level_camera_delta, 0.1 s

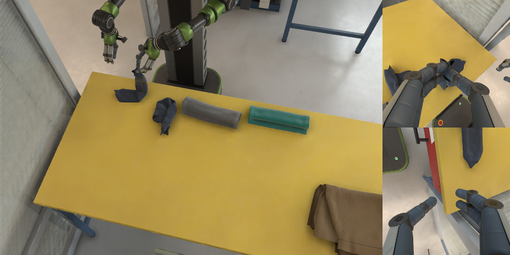R -442 1434 1170, -10 90 -41, -21 -43 -88, 33, tips 0 -26 145, 12 25 147, -12 25 146. L -280 1326 1017, -58 71 -40, -57 0 82, 0, tips 0 6 145, 12 -7 147, -12 -6 147. Base. Camera 2328, -3 88 47, 100 3 0

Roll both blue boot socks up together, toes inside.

R500500500500500500501t500500500i500500499m500501500 L503501484501489498500t500483491i500514494m500513494 B500500500
